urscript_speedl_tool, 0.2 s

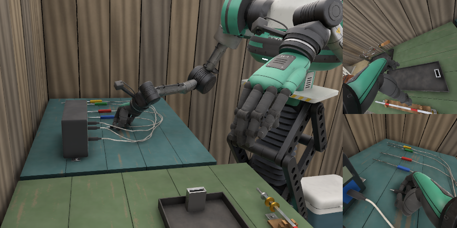R -186 426 1018, -45 88 -15, -30 1 95, 0, tips 18 35 106, 19 56 107, 6 43 67, -9 40 59, -21 41 54. L 165 182 481, 0 100 0, 76 0 65, 96, tips 15 12 123, 21 -106 124, 4 -106 125, -13 -107 122, -28 -104 102. Base. Camera 422, 2 33 94, 100 -7 0

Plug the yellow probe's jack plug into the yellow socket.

speedl(in_tool([0.011, 0.001, -0.025, 0.00, 0.00, 0.00]), a=5) # right
rq_move(255) # right
set_thumb([0.000, 0.000, 0.000]) # right
set_index([0.000, 0.000, 0.000]) # right
set_middle([0.000, 0.000, -0.007]) # right
set_ring([0.000, 0.000, 0.000]) # right
set_little([-0.001, 0.004, -0.005]) # right
speedl(in_tool([0.000, 0.000, 0.000, 0.00, 0.00, 0.00]), a=5) # left
rq_move(0) # left
set_thumb([0.000, 0.000, 0.000]) # left
set_index([0.000, 0.000, 0.000]) # left
set_middle([0.000, 0.000, 0.000]) # left
set_ring([0.000, 0.000, 0.000]) # left
set_little([0.000, 0.000, 0.000]) # left
set_base([0.000, 0.000, 0.00])
